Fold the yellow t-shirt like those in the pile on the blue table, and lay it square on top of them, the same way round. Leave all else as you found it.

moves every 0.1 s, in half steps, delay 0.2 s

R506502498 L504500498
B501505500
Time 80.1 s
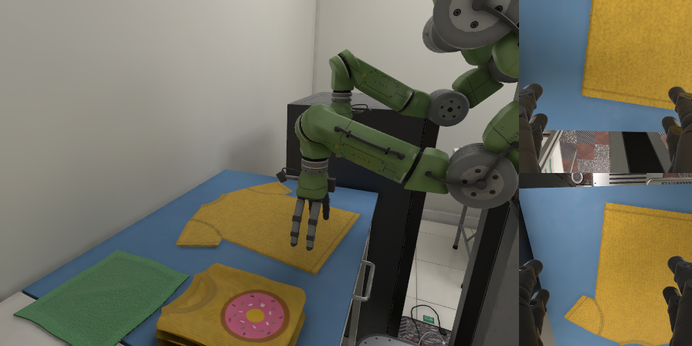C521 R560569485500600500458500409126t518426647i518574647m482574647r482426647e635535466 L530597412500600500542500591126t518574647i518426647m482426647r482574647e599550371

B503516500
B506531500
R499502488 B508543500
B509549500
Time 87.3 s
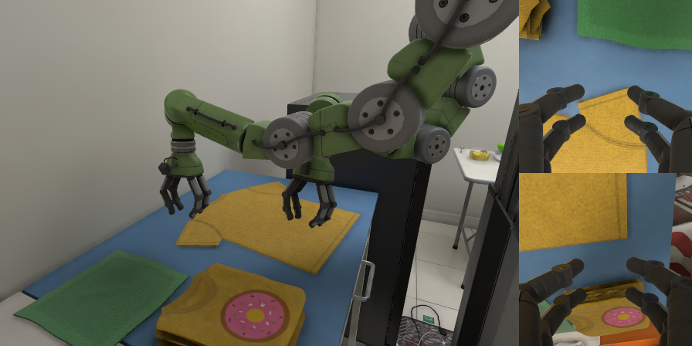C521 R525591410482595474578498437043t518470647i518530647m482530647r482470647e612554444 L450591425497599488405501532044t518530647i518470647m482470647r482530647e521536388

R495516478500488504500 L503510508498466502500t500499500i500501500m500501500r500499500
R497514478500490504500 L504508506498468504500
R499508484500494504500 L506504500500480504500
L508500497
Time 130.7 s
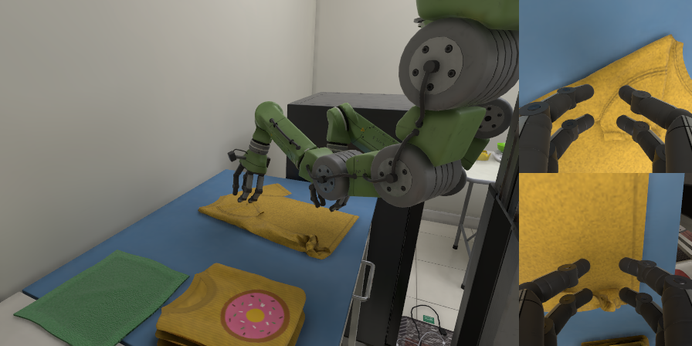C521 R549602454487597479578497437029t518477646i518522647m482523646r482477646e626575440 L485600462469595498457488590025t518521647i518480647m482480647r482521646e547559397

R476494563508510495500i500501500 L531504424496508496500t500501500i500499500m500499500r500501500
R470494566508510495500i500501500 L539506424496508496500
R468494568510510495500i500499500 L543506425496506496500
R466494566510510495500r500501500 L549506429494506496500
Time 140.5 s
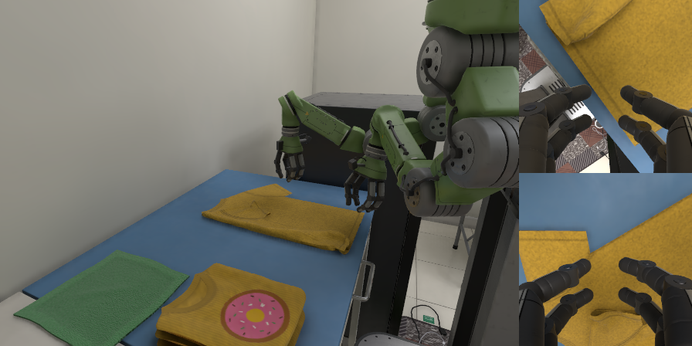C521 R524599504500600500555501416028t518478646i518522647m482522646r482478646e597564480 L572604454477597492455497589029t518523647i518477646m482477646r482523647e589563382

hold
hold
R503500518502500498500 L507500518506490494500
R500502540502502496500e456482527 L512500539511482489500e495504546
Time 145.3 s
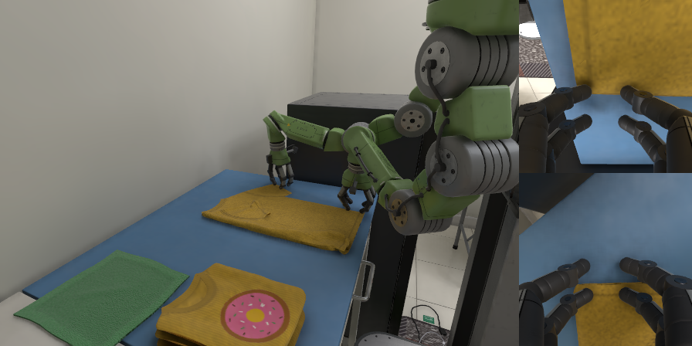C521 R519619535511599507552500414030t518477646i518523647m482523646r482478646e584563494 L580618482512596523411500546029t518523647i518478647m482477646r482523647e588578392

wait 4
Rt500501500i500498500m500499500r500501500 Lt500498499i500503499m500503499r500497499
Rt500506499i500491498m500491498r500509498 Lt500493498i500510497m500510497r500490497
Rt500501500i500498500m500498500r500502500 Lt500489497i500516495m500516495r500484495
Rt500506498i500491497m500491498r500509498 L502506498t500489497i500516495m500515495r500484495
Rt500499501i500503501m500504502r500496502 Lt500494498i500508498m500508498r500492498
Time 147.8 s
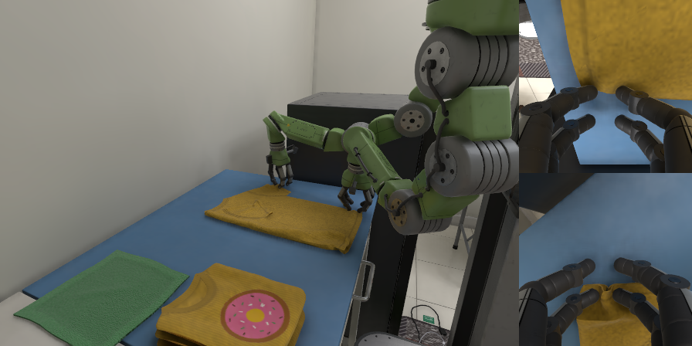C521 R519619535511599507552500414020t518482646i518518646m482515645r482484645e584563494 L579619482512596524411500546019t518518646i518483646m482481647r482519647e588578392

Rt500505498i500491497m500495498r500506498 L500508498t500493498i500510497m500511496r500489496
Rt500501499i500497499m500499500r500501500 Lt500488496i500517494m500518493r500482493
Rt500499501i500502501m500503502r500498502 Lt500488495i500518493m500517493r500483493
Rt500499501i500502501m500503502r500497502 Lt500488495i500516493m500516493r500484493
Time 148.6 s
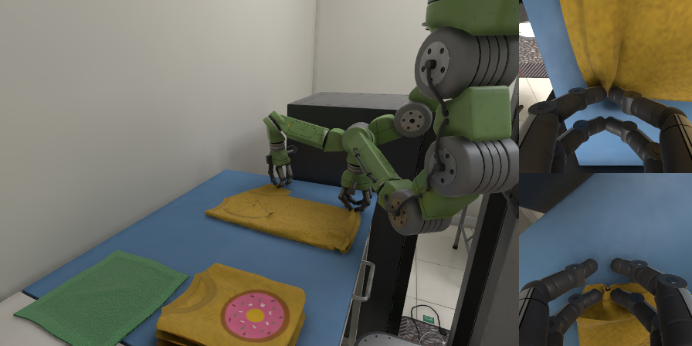C521 R519620535511599507552500414009t518486645i518511644m482512644r482489644e584563494 L579619483512596524411500546001t518510644i518493643m482494643r482506643e588578392

Rt500501500i500499500m500500501r500500501 Lt500497500i500504500m500503499r500496499
R508508497t500507498i500491497m500491497r500509497 Lt500498500i500501500m500501500r500499500
Rt500499501i500501501m500503502r500497502 Lt500500501i500500501m500500501r500500501
Rt500503499i500494498m500495499r500505499 Lt500496499i500505499m500504499r500496499
Rt500498502i500506503m500506503r500494503 Lm500505498r500495498
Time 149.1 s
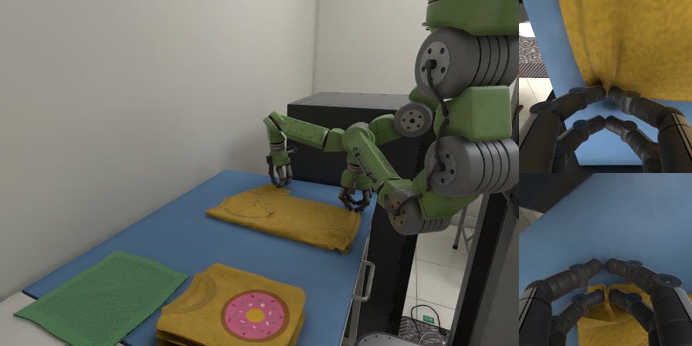C521 R519620535512599507552500414000t518491644i518506644m482510644r482492644e584563494 L579619483512596524411500546001t518509645i518492644m482493644r482507644e587578393

Rt500503499i500497499m500497500r500502500 L502506498t500497499i500504499m500504498r500496498
Rt500508497i500488495m500488496r500511496 Lt500498500i500502500m500502500r500498500
Rt500500501i500502501m500500502r500498502 L500508500t500495498i500507497m500506497r500494497
Rt500500501i500500501m500499501r500500501 Lt500490496i500514494m500513494r500487494
Rt500507497i500491496m500490496r500510496 L500506500t500489496m500514493r500486493
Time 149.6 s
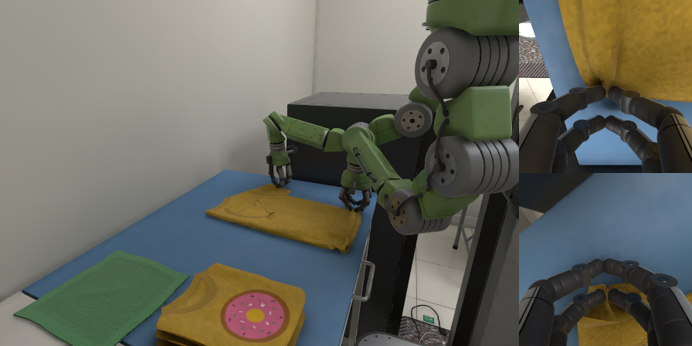C521 R519620535511599507552500414000t518492645i518504644m482510644r482493644e584563494 L579619483512596524411500546001t518509645i518492645m482493645r482507645e587578393

Rt500501500i500499500m500500501r500500501 Lt500490496m500513494r500487494
Rt500507497i500490496m500490496r500510496 Lt500483491i500524487m500523487r500477487
Rt500502501i500499502m500504502r500496502 L502508498t500474483i500536475m500534475r500466475
Rt500503501 Lt500473483i500537474m500535474r500465474
Ri500497501
Rt500506500i500494500 Lm500534475
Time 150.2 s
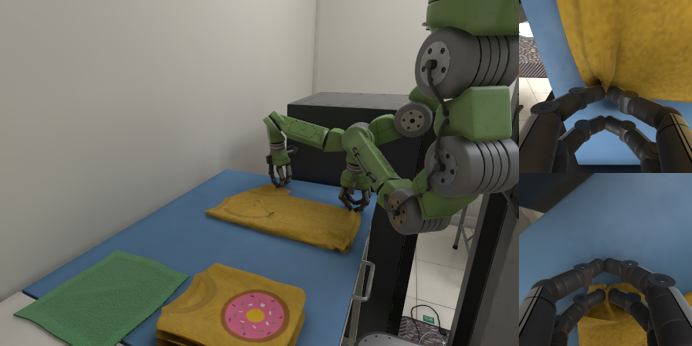C521 R519619535511599507552500414000t518492647i518506647m482510645r482492645e584563494 L579619483512596524411500546000t518508645i518492644m482495644r482505644e587578393

Rt500507499
Rt500506497i500492496m500498500r500502500
R510508497t500518490i500475485m500482492r500518492
Rt500528482i500461472m500468481r500532480
Rt500532478i500456465m500462474r500538473
Rm500462474
Rr500537474
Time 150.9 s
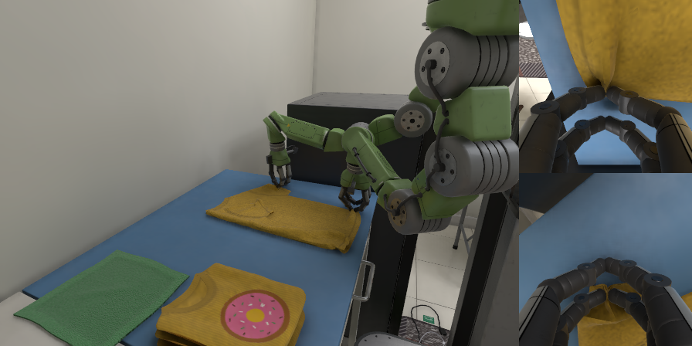C521 R519620535511599507552500414000t518496647i518505647m482510644r482494644e584563494 L579619483512596524411500546000t518508645i518492644m482495644r482505644e587578393

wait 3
R506494492500498498500 L502500498
R505480488500496498500 L500494496498500502500
R503470486500494498500 L500490494
R501468482500492500500 L502488492500500500500
R501468480500490500500 L500490492
R499468480502490500500 L499490492502500498500
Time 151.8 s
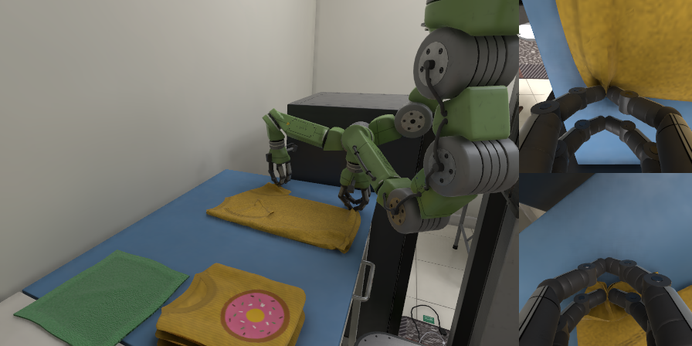C521 R519616534512599507554500416000t518496647i518505647m482509645r482494644e584562493 L578618482511597523411500546000t518508645i518492644m482495644r482505644e587577393

R495470482502488500500 L499492490
R495474480500488500500 L499494488502500500500
R493474478500488500500 L499494488504500500500
R494474476500488498500 L497494488504500498500
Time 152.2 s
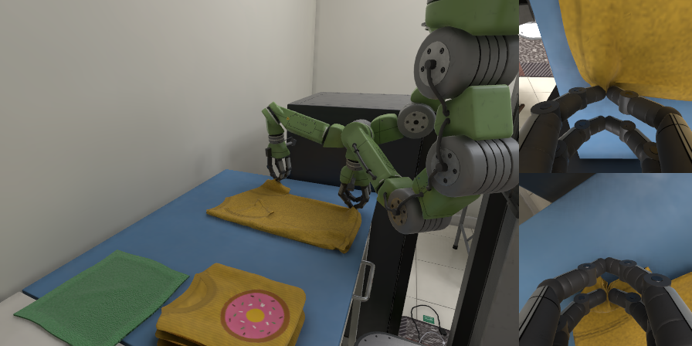C521 R517610531511599509560501420000t518496647i518505647m482509644r482493645e584560491 L578615481513596524411500546000t518508645i518492644m482495644r482505644e587577392

R494476476502486498500 L497494488
R494476476502486500500 L499492488502500498500
R494478474504484500500 L499494488504500498500
R492480471504484500500 L499494486
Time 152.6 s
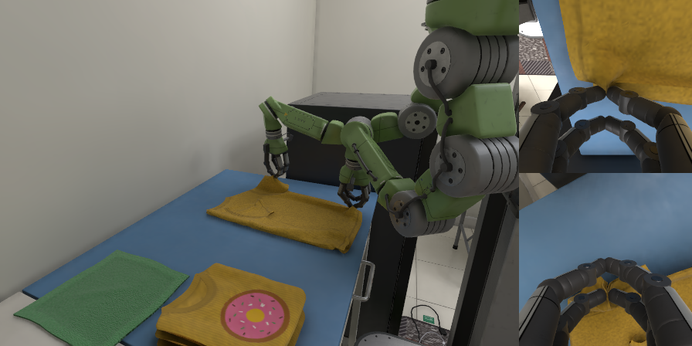C521 R515605527510599510567501426000t518496647i518505647m482509644r482493645e582557489 L576613479514596526411500546000t518508645i518492644m482495644r482505644e588577389

R490482471504484500500 L497494486502500500500
R490484471502484500500 L497496486504500498500
R490484471502484500500 L499498486
R490486471504484500500 L499498486504500498500
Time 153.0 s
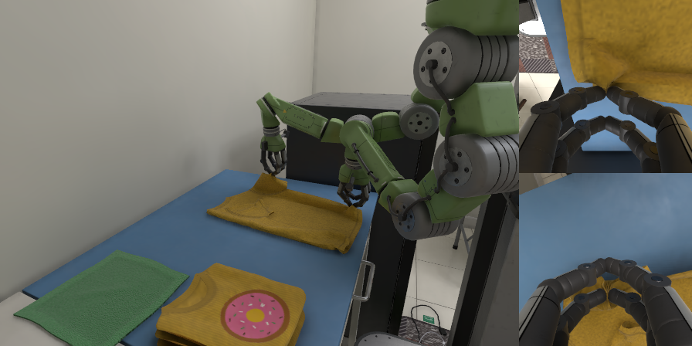C521 R512600522509599514575503434000t518496647i518505647m482509644r482493645e582555486 L575611477514595528411500546000t518508645i518492644m482495644r482505644e588577386

R490490469504484500500 L497496486504500498500
R488492469504482500500 L497498486504500498500
R488492469504482502500 L497500486504500498500
R488492469506482502500 L499502484504500498500
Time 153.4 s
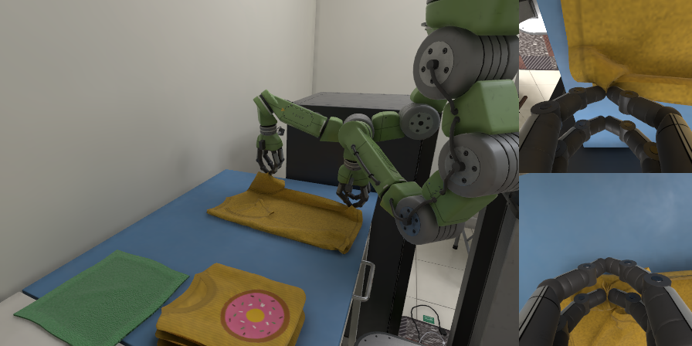C521 R508598516507598517582504443000t518496647i518505647m482509644r482493645e580554484 L574610474516594531411500546000t518508645i518492644m482495644r482505644e589578383

R488494469506482502500 L499500484506500496500
R486496469506482502500r500537473 L497500486
R488502469506480502500 L497504486504500498500
R488506469510478503500 L499504488504500498500
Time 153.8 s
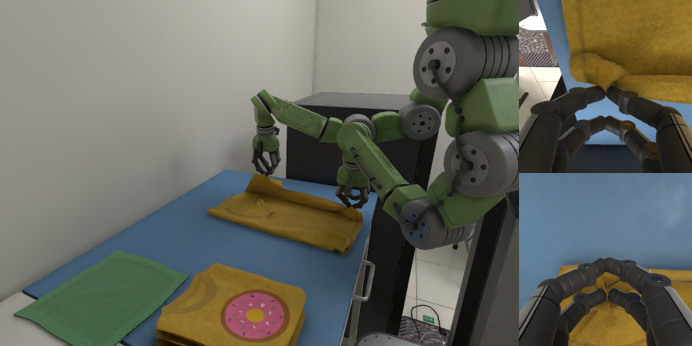C521 R504596510503598521589507454000t518496647i518505647m482509644r482493645e579554480 L573609471518592534411500546000t518508645i518492644m482495644r482505644e590578379

R488512471510478503500 L499506486506500498500
R488514471510478503500 L501506486506500498500
R488516473510478503500 L501508488504500496500
R490518473512480503500 L501508490504500496500
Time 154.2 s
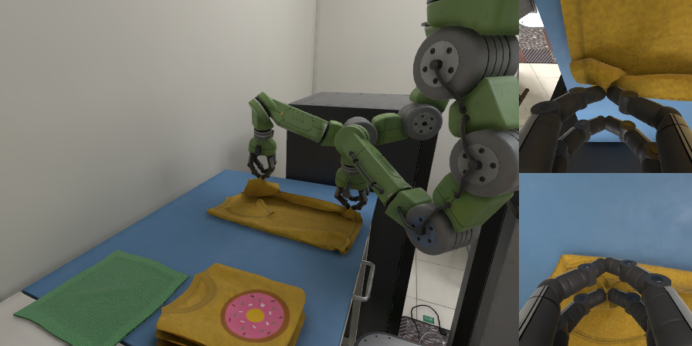C521 R500597505498596527594511469000t518496647i518505647m482509644r482493645e579555476 L572609469519591538411500546000t518508645i518492644m482495644r482505644e591578376

R489520477512482505500 L499508490504500498500
R491524479510482503500 L501508490504500498500
R493526480510482503500 L501510490506500498500
R495528482510482503500 L501512490506500498500
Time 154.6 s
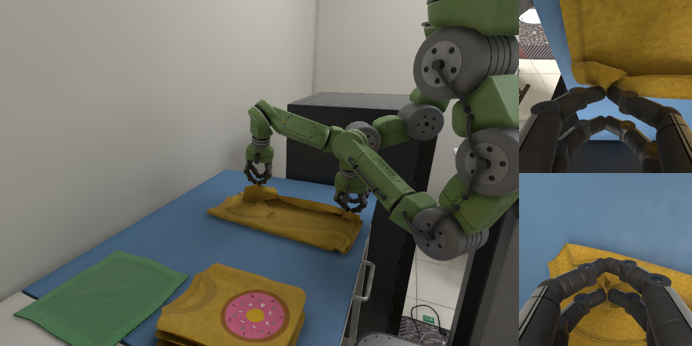C521 R496601500492594534598514483000t518496647i518505647m482509644r482493645e580559472 L571610466521589541411500546000t518508645i518492644m482495644r482505644e593578373

R497530482508484502500 L501512490504500498500
R497530486508488502500 L500510492
R497532488508488502500 L500512494502500498500
R499530490508490502500 L502512494
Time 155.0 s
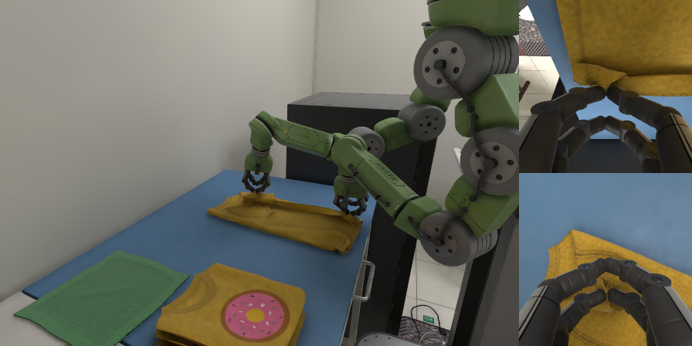C521 R493606496487591538599516496000t518496647i518505647m482509644r482493645e582562470 L570612464523587544411500546000t518508645i518492644m482495644r482505644e595579370

R502520494 Le488532529
R504508498502498500500 Le486524529
Le484522529
Le486520529
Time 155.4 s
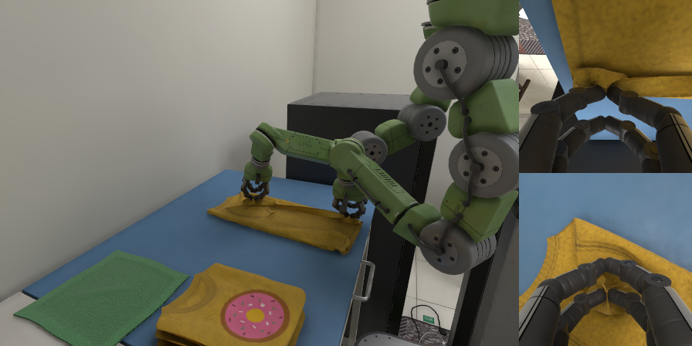C521 R492612494483589542598517503000t518496647i518505647m482509644r482493645e583565468 L570613463524586545411500546000t518508645i518492644m482495644r482505644e595583370

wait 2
L506504502
R506498500 Le486520529
L506504502
Le486518527
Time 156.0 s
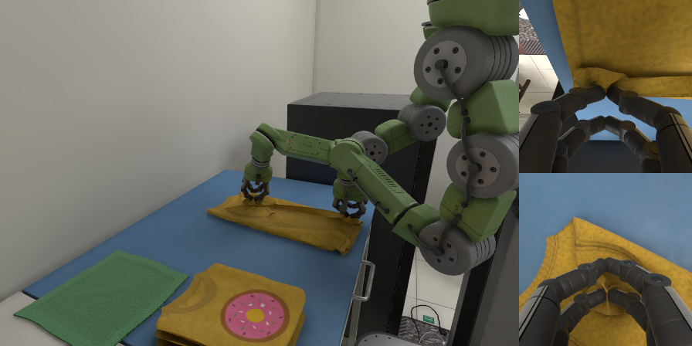C521 R492612494483589542599517504000t518496647i518505647m482509644r482493645e583565468 L570613463524586545411500546000t518508645i518492644m482495644r482505644e595584370

Le486516527
Le488516527
Le486512525
Le486512525
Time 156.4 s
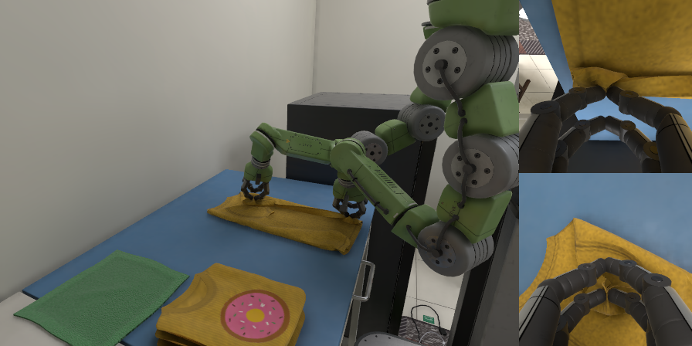C521 R492612494483589542598517504000t518496647i518505647m482509644r482493645e583565468 L570614464524586545411500546000t518508645i518492644m482495644r482505644e595585370

L504500498
hold
R504498496 L502502498
R502498494 L502504494
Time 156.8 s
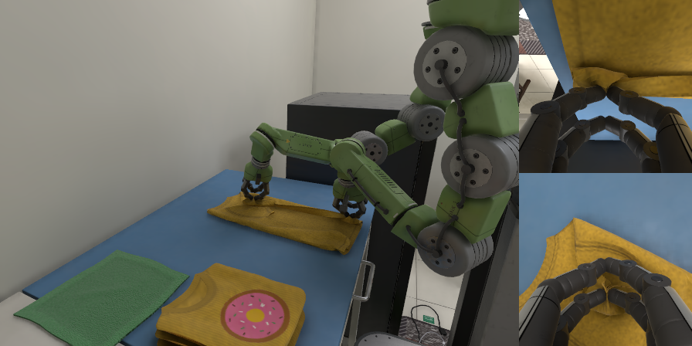C521 R492612494483589542599517504000t518496647i518505647m482509644r482493645e583565468 L570613464524586545411500546000t518508645i518492644m482495644r482505644e595585370

R499496492500498502500 L503502490
R499496490 L503502490500500502500
R499496490 L501502490
R499498490 L501502490
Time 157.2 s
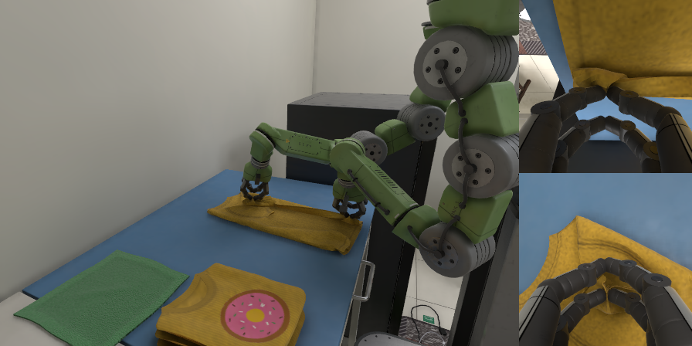C521 R491612493482589542598517504000t518496647i518505647m482509644r482493645e583565468 L569613462524586545411500546000t518508645i518492644m482495644r482505644e595585370

R500498492t501527483i500461471m500466479r500533478 L500502492t500476486i500533478m500531479r500469479
Rt501513491i500479486m500480491r500518490 Lt500487494i500519491m500516492r500484492
Rt500497498i500500497m500497500r500501500 Lt501500500i500501500m500498501r500502501
Rt500493500i500507499m500503502r500495502 Lt500504501i500496502m500493502r500507502
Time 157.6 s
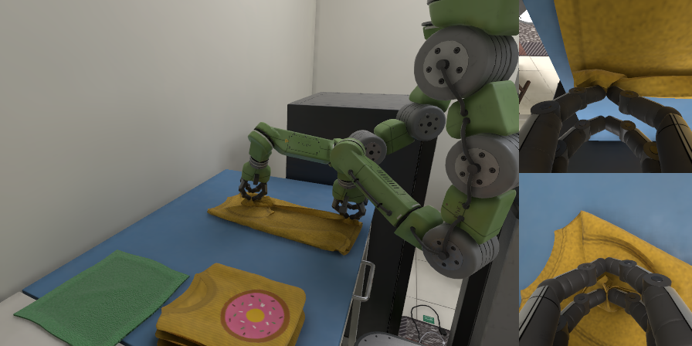C521 R490611491482589542598518504000t518495647i518505647m482509645r482493645e582564467 L568613460523586545411500546000t518508645i518492644m482495644r482505644e596585369

Rr500494502 Lt500504501i500495502m500494502r500506502
Rt500498501i500504501r500496501 Li500495502
Rt500496500i500506500m500504500r500495500 Lt500504501i500495501m500495501r500505501
Ri500505500 Lt500503500r500504500
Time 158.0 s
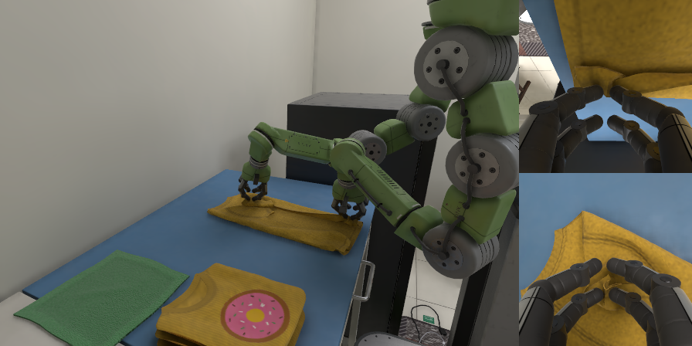C521 R490611491482589542598518504005t518489646i518510646m482511646r482489647e582564467 L569613461523586545411500546007t518512646i518489646m482489646r482511646e596585369

hold
Rr500499500 Lt500499500i500500499m500499500r500501500
Rt500496500i500503500m500504500r500497500 Lt500503500i500497500m500496500r500504500
hold
Li500497500
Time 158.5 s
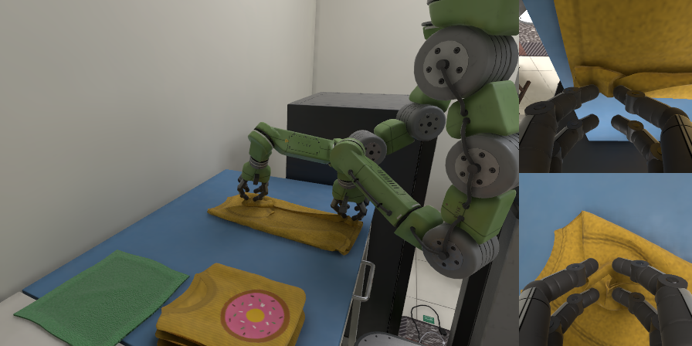C521 R490611491482589542598518504013t518485646i518515646m482515646r482485646e582564467 L569613461523586545411500546013t518515647i518485647m482485647r482515647e596585369

Ri500502500 Li500499500m500499500r500501500
Rt500497500i500504500m500503500r500496500 Lt500503500i500496500m500497500r500503500
R504498500 L506502500
hold
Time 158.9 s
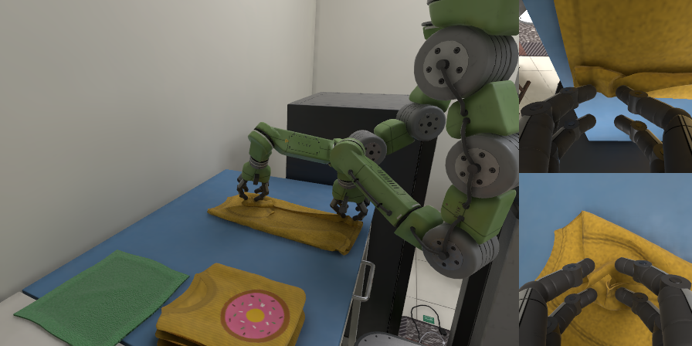C521 R490611491482589542598518504020t518482646i518518646m482518646r482482646e582564467 L569613461523586545411500546019t518518647i518482647m482482647r482518647e596585369

Li500499500
Rt500498500i500502500m500502500r500498500 L504502500t500502500i500498500m500497500r500503500
R506498500m500502500 L506500502
R508494502 L506498504t500502500m500498500r500502500
R508492502 L506494504
